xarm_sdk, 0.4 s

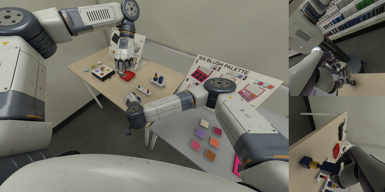R 450 107 121, 71 -30 -64, 39 92 0, 13, tips 15 27 124, 15 64 125, 6 45 62, -10 43 56, -22 42 51. L 484 165 302, 0 0 -100, 100 -3 0, 30, tips 15 -25 124, 24 -69 125, 7 -69 125, -10 -40 66, -21 -39 60. Base. Head 9 52. Camera 124 12 593, 61 9 -79, 15 -99 0
right.set_servo_cartesian([450.0, 107.0, 120.7, -179.8, 50.3, 157.3])
right.set_gripper_position(113)
right.move_thumb(15.3, 26.7, 124.5)
right.move_index(15.1, 64.0, 125.3)
right.move_middle(6.4, 45.1, 62.3)
right.move_ring(-10.1, 43.4, 55.7)
right.move_little(-21.9, 41.8, 50.7)
left.set_servo_cartesian([484.5, 164.6, 302.5, -179.9, 0.0, 88.3])
left.set_gripper_position(262)
left.move_thumb(15.0, -24.7, 124.1)
left.move_index(23.9, -69.3, 124.8)
left.move_middle(6.7, -69.2, 124.9)
left.move_ring(-10.0, -40.2, 66.0)
left.move_little(-21.1, -39.1, 60.0)
base.move(0.0, 0.0, 0.0)
head.move(8.8, 52.0)

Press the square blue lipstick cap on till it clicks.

right.set_servo_cartesian([450.4, 107.5, 84.6, -179.6, 50.1, 157.8])
right.set_gripper_position(0)
right.move_thumb(17.1, 45.0, 119.4)
right.move_index(18.1, 47.8, 119.7)
right.move_middle(6.3, 45.1, 62.2)
right.move_ring(-10.3, 43.7, 55.5)
right.move_little(-21.5, 41.8, 50.7)
left.set_servo_cartesian([484.5, 164.4, 302.5, -179.9, -0.1, 88.3])
left.set_gripper_position(264)
left.move_thumb(15.2, -24.7, 124.1)
left.move_index(23.8, -69.4, 124.8)
left.move_ring(-10.0, -40.1, 65.8)
left.move_little(-21.1, -39.1, 59.3)
base.move(-0.1, -0.1, 0.0)
